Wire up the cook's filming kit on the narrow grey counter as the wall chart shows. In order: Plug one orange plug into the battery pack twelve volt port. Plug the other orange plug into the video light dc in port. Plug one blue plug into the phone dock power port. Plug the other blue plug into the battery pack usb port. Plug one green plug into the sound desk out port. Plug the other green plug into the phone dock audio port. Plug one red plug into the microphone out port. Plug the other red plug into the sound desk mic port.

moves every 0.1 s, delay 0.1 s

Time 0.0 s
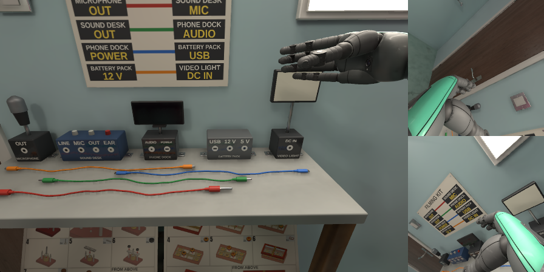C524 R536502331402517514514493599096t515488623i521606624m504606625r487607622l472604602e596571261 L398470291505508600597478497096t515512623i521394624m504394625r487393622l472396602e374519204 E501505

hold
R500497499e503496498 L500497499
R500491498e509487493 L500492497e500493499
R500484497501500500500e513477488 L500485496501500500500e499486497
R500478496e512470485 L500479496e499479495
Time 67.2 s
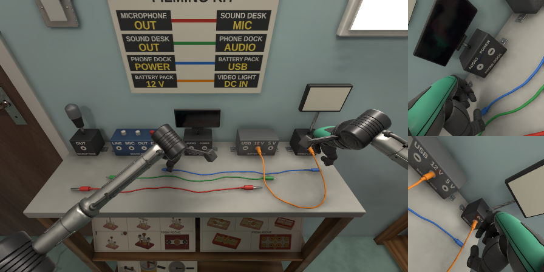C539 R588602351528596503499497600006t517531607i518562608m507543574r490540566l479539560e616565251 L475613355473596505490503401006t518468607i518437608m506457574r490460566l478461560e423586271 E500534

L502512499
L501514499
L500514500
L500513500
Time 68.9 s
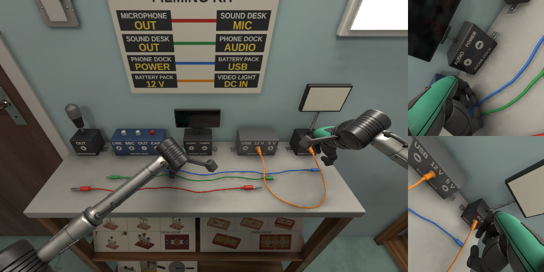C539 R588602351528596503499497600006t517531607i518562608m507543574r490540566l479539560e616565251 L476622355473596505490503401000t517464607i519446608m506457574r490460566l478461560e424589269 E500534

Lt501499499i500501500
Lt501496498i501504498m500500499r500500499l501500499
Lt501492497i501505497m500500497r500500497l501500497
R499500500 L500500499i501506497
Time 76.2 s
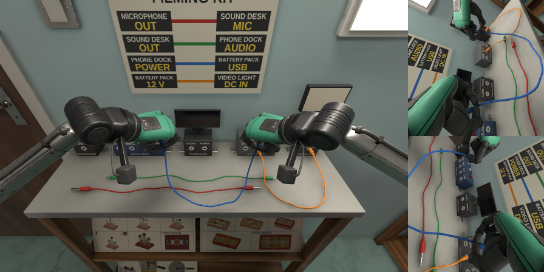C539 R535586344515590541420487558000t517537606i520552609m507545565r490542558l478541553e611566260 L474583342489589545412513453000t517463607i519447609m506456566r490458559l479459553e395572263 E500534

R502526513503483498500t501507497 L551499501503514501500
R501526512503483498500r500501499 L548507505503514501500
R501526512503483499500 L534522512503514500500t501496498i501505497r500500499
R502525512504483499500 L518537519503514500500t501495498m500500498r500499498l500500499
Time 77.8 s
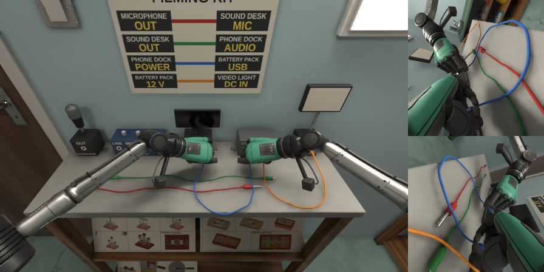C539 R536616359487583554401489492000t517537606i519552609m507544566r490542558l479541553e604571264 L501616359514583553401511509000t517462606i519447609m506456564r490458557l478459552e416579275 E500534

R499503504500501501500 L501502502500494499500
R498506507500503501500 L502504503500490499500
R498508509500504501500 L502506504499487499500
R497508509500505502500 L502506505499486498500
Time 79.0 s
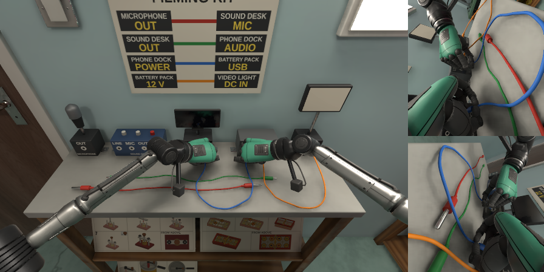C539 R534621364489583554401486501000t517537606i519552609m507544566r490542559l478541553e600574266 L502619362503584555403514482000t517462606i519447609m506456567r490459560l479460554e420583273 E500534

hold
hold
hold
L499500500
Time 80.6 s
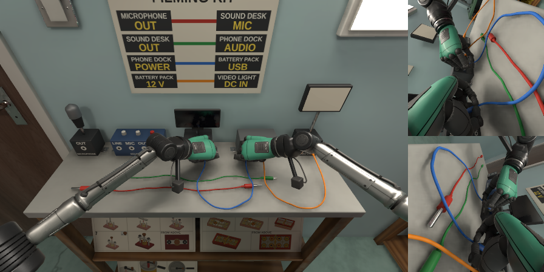C539 R534618365489583554401487500000t518537607i519552609m507545565r490543558l478541553e600573267 L502616363503584554403514483000t518462607i519447609m506456567r490459560l479460554e419582274 E500534

R501491500i502492495m500500498 L500493501t500494497m500499498l500499498
R501491501l501500499 L500495502t501493497i502507496m500500497r500499498
R500492502m500500499r500500499 Lt501493496i501508495m500499498r500499498
R500494502 Lm500500498l500500499
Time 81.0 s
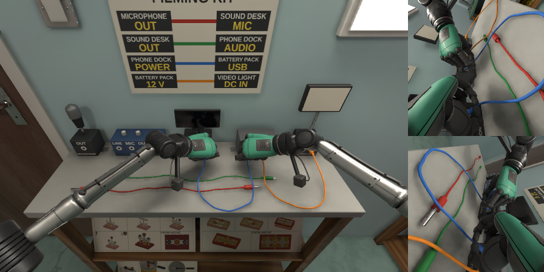C539 R535616364489583554401486500000t519537607i522551608m507545563r490543557l478542551e601572267 L502614363503584554403514483000t518462607i521447609m506455564r490457557l478459552e419582274 E500534

Li500507495
hold
R499498502
Rt500509495i498492495 Lt501491496i501508495
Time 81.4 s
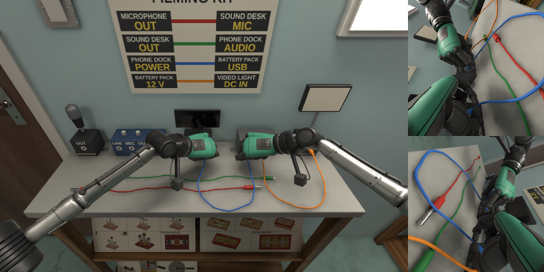C539 R535615364489583554401486500000t519536607i523551608m507545563r490543556l479542551e602572267 L502614363503584554403514483000t518462606i520447609m506455563r490457556l478459551e419582274 E500534

R499497504t500513492i499489492 L499498504t501488493i501512492
R499495507 L499498506t501487493
R500495509t500514492 L499498507
R501497510i502488492 L499499509
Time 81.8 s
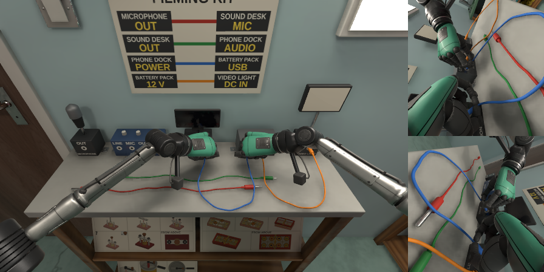C539 R534614365489584554401486500000t520536607i519552609m507545563r490543556l479542551e601572268 L502614364503584554402514483000t518462606i520448608m506455563r490457556l478459551e419582275 E500534

R502499511 L499499512
R503499513 L499499513
R503499514 L498499514
R503499515 L498499515
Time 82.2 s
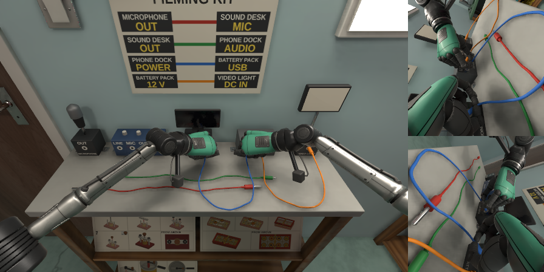C538 R534614367488584554401486500000t521537607i519553609m507545563r490543556l479542551e600572270 L502614365503584554402514483000t519462606i520448608m506455563r490457556l478459551e420581277 E500534

R504498515 L499501513
R505498514
hold
hold
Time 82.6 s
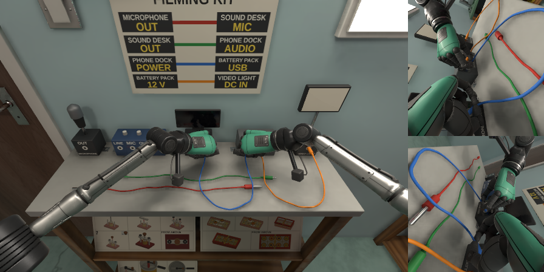C538 R534614367488584554401486499000t521537606i519553608m507545563r490543556l479542551e599572271 L502614366503584554402514483000t519462605i520448608m506455563r490457556l478459551e421581278 E500534

R507499515 L498500512
R508498517
hold
hold
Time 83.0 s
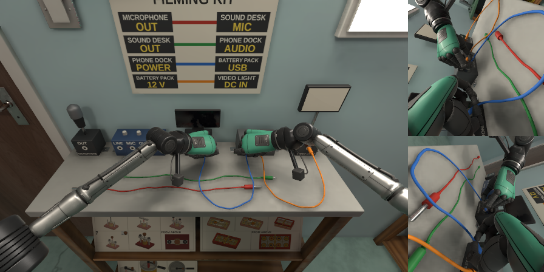C538 R534614368488584553401486499000t521537606i519553608m507545563r490543556l478542551e599572271 L502614366503584554402514483000t519462605i520448608m506455563r490457556l478459551e421581277 E500534

hold
R505499515
R505499514
R503499509 L499500507
R501500503 L500500502
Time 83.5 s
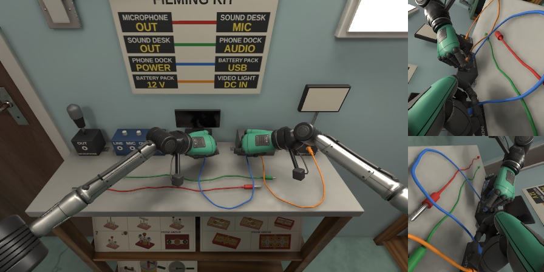C538 R534614368488584554401486499000t521537606i519553608m507545563r490543556l478542551e599572271 L502614366503584554402514483000t519462605i520448608m506455563r490457556l478459551e421581277 E500534

R501500499 L501501499
R501500497 L500500497
L500499497
Rt499511494i502488492 Lt500490495i501510494
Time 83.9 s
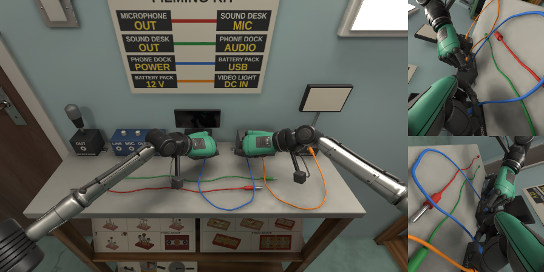C539 R535614365489583554401486500000t519538607i519553609m507545563r490543556l478542551e601572267 L502614363503584555403514483000t518461606i520448608m506455563r490457556l478459551e419581274 E500534

R500498499t499507496i502491494 Lt500493497i501507496r500500499
Rt499506497i501492496 Lt500492496i501508495
Lt501491495i501509494
Rt499508496i500491495 Lt500489494i499510493
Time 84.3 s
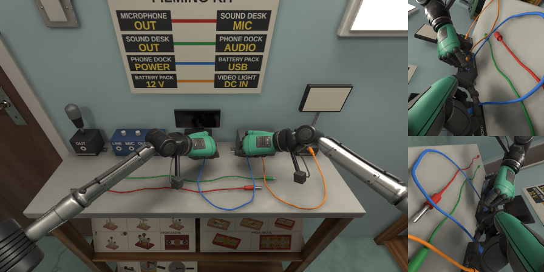C539 R535614365489583554401486500000t519537607i519553609m507545563r490543556l478542551e601572267 L502614364503584554403514483000t519461606i523449609m506455563r490457556l478459551e419581274 E500534

Rt500506496i502493495l499500500
R500499499t500504497i501497496m500500502r500499502l500499501 Lt501493496i501505495m500500502r500501502l500501501
Rt499499499i500504498m500499507r500498506l501498506 Lt501502500i500496498m500502507r500502507l501501503
Rt499495501i499509499m500499510r500498505l501498505 Lt500507500i498490499m500500508r500502506l501502507
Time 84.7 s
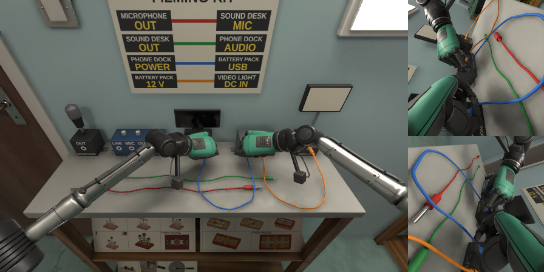C539 R535614365489583554401486500000t518537607i519554609m507545564r490542557l478541552e601572267 L502614363503584554403514483000t517461606i519448608m506456564r490458557l478459552e419582274 E500534

Rt499494501i499509499m499499509r500498507l501499506 Lt500508501i498490500m500500506l501501505
Rt500495500i499506500r500499505 Lt500507501i499493501m500500502r500500502
Rt500499499i499502500l500499502 Lt500503500i500498500m500500502r500500502l500500502
Rm500500501l500500502 Lm500500502r500500502
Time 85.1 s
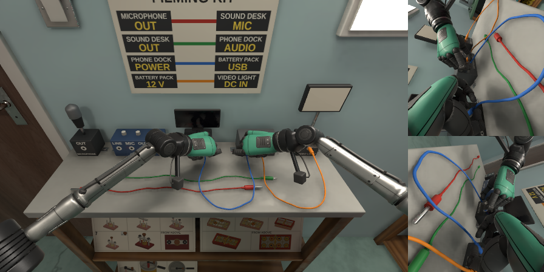C539 R534614365489583554401486500007t518531607i518563608m506543574r490540565l479539558e601572267 L502614363503584555403514483007t517469607i518437608m507456571r490459563l479461557e419582274 E500534

Rl500500501 Lt500499500m500500503r500500502l500500502
Lr500500502
R500498499i500499500 L500498500
R501489496 L500491497
R503480492500501500500 L499482493
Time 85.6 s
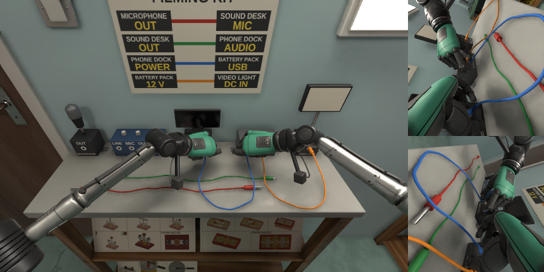C539 R535613365489583554401486500006t518532606i518563608m506543574r490540566l479539559e601572267 L502613363503584554403514483006t517468607i518438607m507457574r490459566l478461559e419582274 E500534

R512477484500506500500e522485486 L495477486500496500500
R519479475499511500500 L490477479499492501500
R524483472499514500500 L487482475499488501500
R525487474499517500500 L486487475499485501500
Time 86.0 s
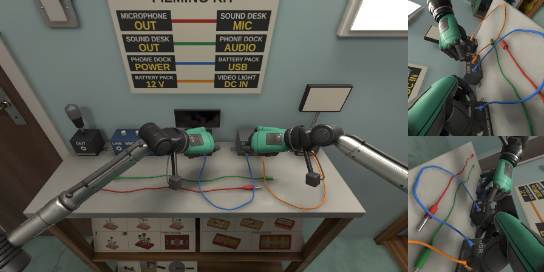C539 R541604357495584555402486512006t518532606i518562608m506543574r490540566l479539559e610567261 L499604356498584554404514475006t517468607i518438607m507456574r490459566l478461559e415581272 E500534

R525492479498518500500 L484491480499484501500
R525495485498518500500 L482494485499484501500
R522497491498518500500 L485496491499484500500
R518498495499518499500 L490498495499484500500
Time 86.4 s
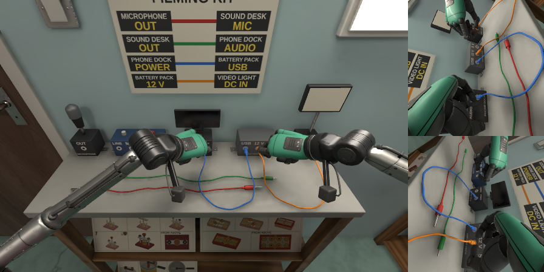C539 R552601349509584553408487537006t518532606i518562608m506543574r490540566l479539559e619559250 L491600349486585551412513454006t517468607i518438607m507456574r490459566l478461559e411584267 E500534

R516499497499518499500 L493500498498485501500
R516499498499518500500 L493500499498485501500
R516500500498519500500 L492500499499484501500
R516501501498519500500 L492500499499484501500
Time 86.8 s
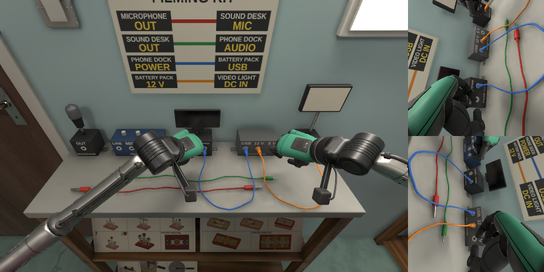C539 R560601347523585547421488560006t518532606i518562608m506543574r490540566l479539559e621558246 L487600347475586544425512435006t517468607i518438607m507456574r490459566l478461559e414587265 E500534

R516501501499518500500 L492501500499484501500
R517500501499518499500 L492501501499485501500
R517500501499518499500 L492501501499485501500
R517501501499519499500 L492500501499485501500
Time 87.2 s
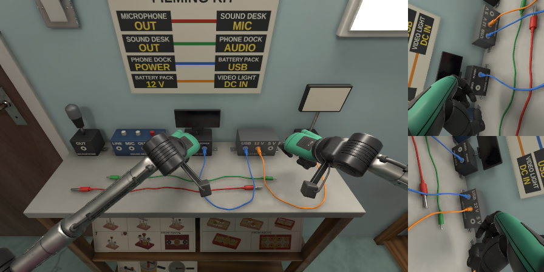C539 R568601348535586537440490580006t518532606i518562608m506543574r490540566l479539559e620560246 L483601347465586536442510419006t517468607i518438607m507456574r490459566l478461559e419589266 E500534

R516501501499519499500 L492500501499484501500
R516501501499518499500 L491501501499484501500
R517501502499518500500 L492501502499485501500
R517501502499518500500 L491501502499485501500
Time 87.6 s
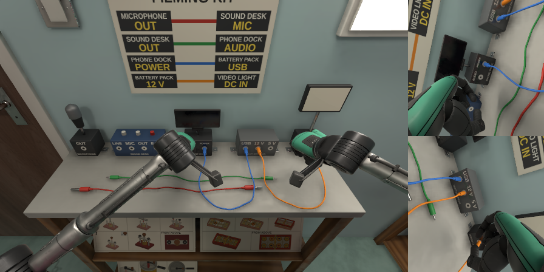C539 R575602348544586525464491593006t518532606i518562608m506543574r490540566l479539559e618564248 L479601347457587525462508408006t517468607i518438607m507456574r490459566l478461559e424590268 E500534

R517501502498518499500 L492500502499485501500
R517501502498518499500 L492500502499485501500
R517500502499517499500 L492500501499485501500
R515500501499516499500 L492501501499486501500
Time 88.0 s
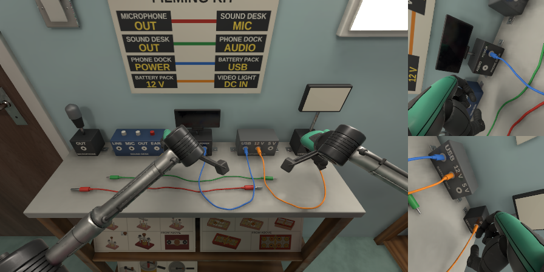C539 R582602348548587512487494599006t518532606i518562608m506543574r490540566l479539559e615567251 L476602348452587515481506402006t517468607i518438607m507456574r490459566l478461559e429590270 E500534

R511500501499512499500e496502508 L494500501500489501500
R508500500500508499500 L496500501500493500500e503497505
R504500500500504500500
hold
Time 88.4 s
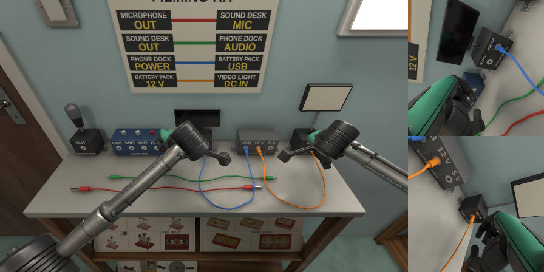C539 R588602348550586502506494600006t518532606i518562608m506543574r490540566l479539559e613568254 L473602348450587506498506400006t517468607i518438607m507456574r490459566l478461559e432589272 E500534

hold
hold
B500504500
B500514500
B500527499
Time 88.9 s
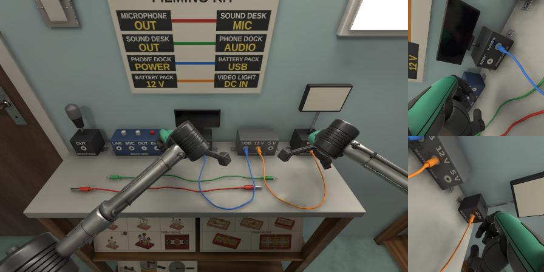C539 R587602348550587501507495600006t518532606i518562608m506543574r490540566l479539559e612568255 L473602348450586506498505400006t517468607i518438607m507456574r490459566l478461559e432589272 E500534

B500540499
B500549499
B500553499
B500553499
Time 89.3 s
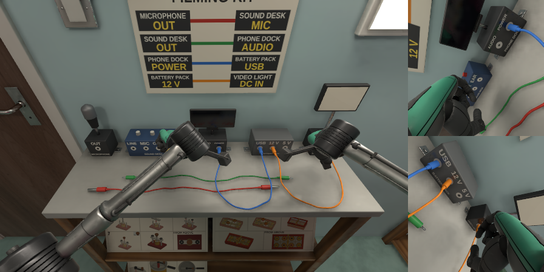C539 R588602348550587501507495600006t518532606i518562608m506543574r490540566l479539559e612568254 L473602348450586506498505400006t517468607i518438607m507456574r490459566l478461559e432589272 E500534

B500548499
B500539499
B500527499
B500513500
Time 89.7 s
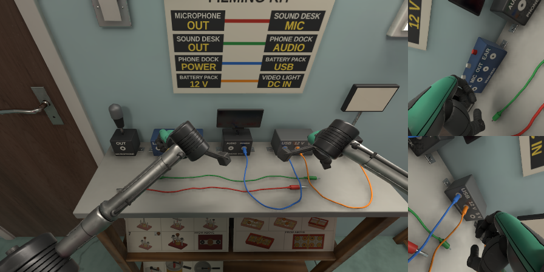C539 R588602348550586501507494600006t518532606i518562608m506543574r490540566l479539559e614568255 L474602348451587506498505400006t517468607i518438607m507456574r490459566l478461559e433589272 E500534

hold
hold
hold
hold
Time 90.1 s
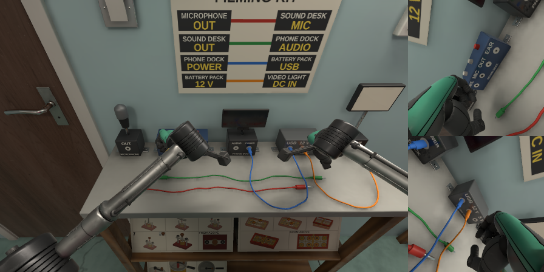C539 R587602348550587501507495600006t518532606i518562608m506543574r490540566l479539559e612568255 L473602348450586506498505400006t517468607i518438607m507456574r490459566l478461559e432589272 E500534

hold
hold
hold
hold
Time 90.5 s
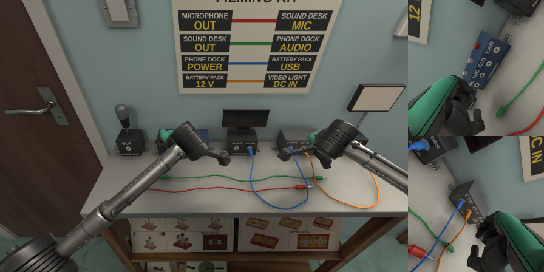C539 R588602348550587501507494600006t518532606i518562608m506543574r490540566l479539559e613568255 L473602348450587506498505400006t517468607i518438607m507456574r490459566l478461559e433589272 E500534

hold
L497505500
L495511499500499500500
L495518499
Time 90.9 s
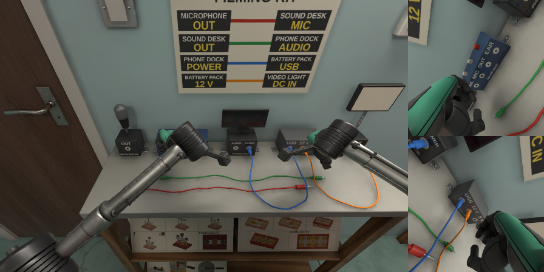C539 R588602348550587501507495600006t518532606i518562608m506543574r490540566l479539559e613568255 L473603348450587506498506400006t517468607i518438607m507456574r490459566l478461559e432589272 E500534

L497521500500498500500
L498519500
L499515499500499500500
L500507500
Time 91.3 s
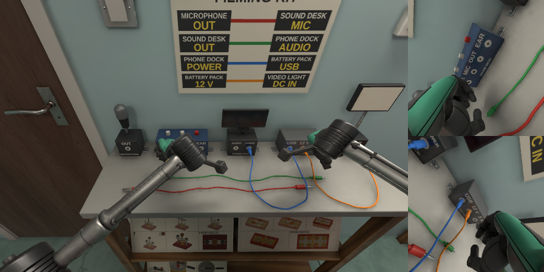C539 R588602348550587501507495600006t518532606i518562608m506543574r490540566l479539559e613568255 L471611348450587504500505400006t517468607i518438607m507456574r490459566l478461559e431591269 E500534

L500502500
hold
hold
L501504498
L501509497
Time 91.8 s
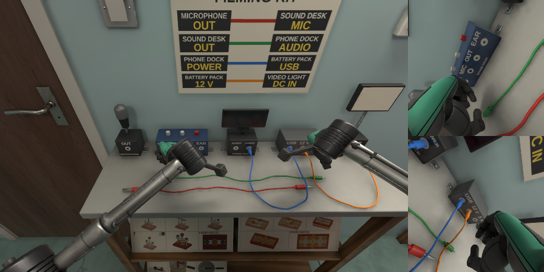C539 R588602348550587501507495600006t518532606i518562608m506543574r490540566l479539559e613568255 L471613348450587504501505400006t517468607i518438607m507456574r490459566l478461559e431591268 E500534

L501513498
L501514498
L501514498
L500513499
